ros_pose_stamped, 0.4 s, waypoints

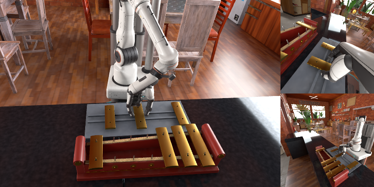R 457 81 35, 31 4 -95, 13 -99 0, 26, tips 21 33 177, 21 100 178, 9 61 105, -14 57 94, -30 56 84. Base. Camera 1158 18 711, -78 7 -62, 2 100 8
pose: {position: {x: 0.4570, y: 0.0809, z: 0.0349}, orientation: {x: -0.986, y: -0.062, z: -0.157, w: 0.012}}
gripper: {position: 0.0262}
thumb: {thumb_x: 0.0214, thumb_y: 0.0332, thumb_z: 0.1766}
index: {index_x: 0.0212, index_y: 0.1000, index_z: 0.1782}
middle: {middle_x: 0.0092, middle_y: 0.0614, middle_z: 0.1054}
ring: {ring_x: -0.0139, ring_y: 0.0574, ring_z: 0.0937}
little: {little_x: -0.0302, little_y: 0.0557, little_z: 0.0843}
base: {forward: 0.0000, left: 0.0000, turn_left: 0.000}

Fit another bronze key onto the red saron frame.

pose: {position: {x: 0.4571, y: 0.0811, z: 0.0292}, orientation: {x: -0.985, y: -0.063, z: -0.157, w: 0.012}}
gripper: {position: 0.0101}
thumb: {thumb_x: 0.0214, thumb_y: 0.0377, thumb_z: 0.1766}
index: {index_x: 0.0214, index_y: 0.0944, index_z: 0.1782}
middle: {middle_x: 0.0091, middle_y: 0.0616, middle_z: 0.1058}
little: {little_x: -0.0298, little_y: 0.0558, little_z: 0.0844}
base: {forward: 0.0001, left: 0.0000, turn_left: 0.000}
